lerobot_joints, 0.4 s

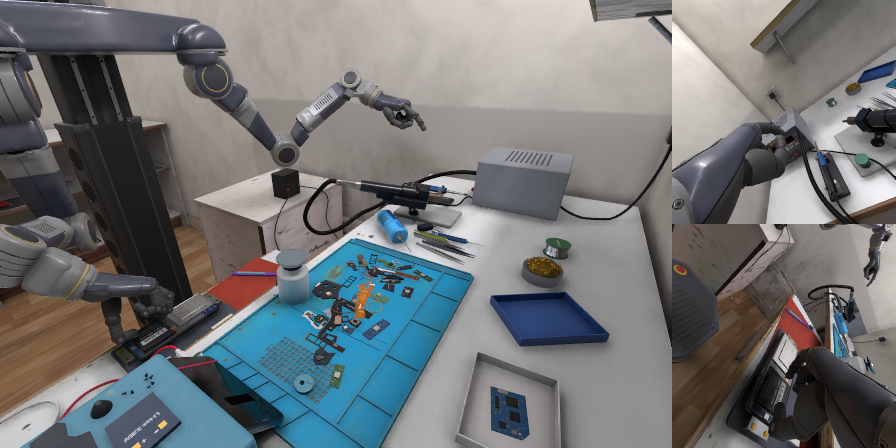R joints 18 -6 8 112 43 -102 -110, 348 -202 730, 34 -1 -94, 3 100 0, 22, tips 16 21 107, 17 72 108, 6 43 74, -10 41 66, -21 39 59. L joints 73 45 -22 83 57 -76 -35, 489 566 946, 41 3 -91, -91 -5 -41, 0, tips 33 -78 94, 29 -110 121, 5 -41 64, -9 -37 58, -22 -37 54. Torso joints 505. Base. Camera 881 -358 1149, -52 73 -45, 82 57 -4
{"right_j1.pos": 17.7, "right_j2.pos": -6.0, "right_j3.pos": 8.3, "right_j4.pos": 111.7, "right_j5.pos": 43.2, "right_j6.pos": -101.6, "right_j7.pos": -110.1, "right_grip.pos": 23, "right_thumb_x.pos": 16.3, "right_thumb_y.pos": 20.9, "right_thumb_z.pos": 106.9, "right_index_x.pos": 16.7, "right_index_y.pos": 72.2, "right_index_z.pos": 108.0, "right_middle_x.pos": 6.2, "right_middle_y.pos": 43.4, "right_middle_z.pos": 74.0, "right_ring_x.pos": -9.8, "right_ring_y.pos": 40.6, "right_ring_z.pos": 65.8, "right_little_x.pos": -21.3, "right_little_y.pos": 38.9, "right_little_z.pos": 59.4, "left_j1.pos": 72.8, "left_j2.pos": 45.3, "left_j3.pos": -21.6, "left_j4.pos": 83.4, "left_j5.pos": 56.6, "left_j6.pos": -75.6, "left_j7.pos": -35.4, "left_grip.pos": 0, "left_thumb_x.pos": 32.7, "left_thumb_y.pos": -78.2, "left_thumb_z.pos": 94.3, "left_index_x.pos": 28.5, "left_index_y.pos": -109.5, "left_index_z.pos": 121.2, "left_middle_x.pos": 5.2, "left_middle_y.pos": -40.6, "left_middle_z.pos": 63.8, "left_ring_x.pos": -9.4, "left_ring_y.pos": -37.2, "left_ring_z.pos": 58.4, "left_little_x.pos": -21.9, "left_little_y.pos": -37.0, "left_little_z.pos": 54.3, "t1.pos": 505.4, "forward.pos": 0.0, "left.pos": 0.0, "turn_left.pos": 0.0}

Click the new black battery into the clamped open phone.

{"right_j1.pos": 17.4, "right_j2.pos": -2.3, "right_j3.pos": 8.1, "right_j4.pos": 107.1, "right_j5.pos": 42.5, "right_j6.pos": -105.2, "right_j7.pos": -107.3, "right_grip.pos": 19, "right_thumb_x.pos": 16.5, "right_thumb_y.pos": 22.6, "right_thumb_z.pos": 106.8, "right_index_x.pos": 16.8, "right_index_y.pos": 69.7, "right_index_z.pos": 107.8, "right_middle_x.pos": 6.2, "right_middle_y.pos": 43.4, "right_middle_z.pos": 75.0, "right_ring_x.pos": -9.8, "right_ring_y.pos": 40.3, "right_ring_z.pos": 66.9, "right_little_x.pos": -21.3, "right_little_y.pos": 38.9, "right_little_z.pos": 60.4, "left_j1.pos": 72.8, "left_j2.pos": 45.3, "left_j3.pos": -21.6, "left_j4.pos": 83.4, "left_j5.pos": 56.6, "left_j6.pos": -75.6, "left_j7.pos": -35.4, "left_grip.pos": 0, "left_thumb_x.pos": 32.7, "left_thumb_y.pos": -78.1, "left_thumb_z.pos": 94.3, "left_index_x.pos": 28.5, "left_index_y.pos": -109.6, "left_index_z.pos": 121.1, "left_middle_x.pos": 5.2, "left_middle_y.pos": -40.6, "left_middle_z.pos": 63.7, "left_ring_x.pos": -9.5, "left_ring_y.pos": -37.3, "left_ring_z.pos": 58.3, "left_little_x.pos": -21.7, "left_little_y.pos": -37.1, "left_little_z.pos": 54.2, "t1.pos": 505.4, "forward.pos": 0.1, "left.pos": 0.0, "turn_left.pos": 0.0}
